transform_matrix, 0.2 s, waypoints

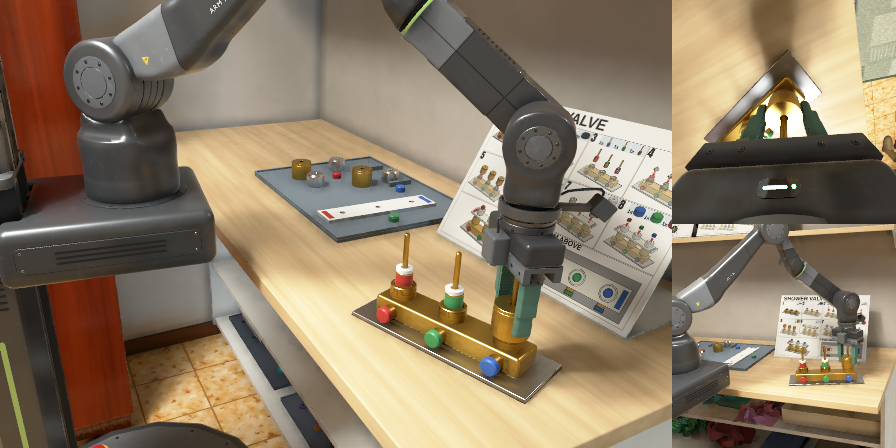R 486 -437 878, 0 0 -100, -21 -98 0, 48. Base. Camera 53 -951 1258, 33 86 -38, 94 -34 2
matrix: 0.977 -0.213 0.000 0.486 -0.213 -0.977 0.000 -0.437 0.000 0.000 -1.000 0.878; gripper: 0.048
base: 0.000 0.000 0.000

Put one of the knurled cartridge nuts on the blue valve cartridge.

matrix: 0.915 -0.404 0.000 0.486 -0.404 -0.915 0.001 -0.437 -0.001 -0.001 -1.000 0.876; gripper: 0.056
base: 0.000 0.000 0.001
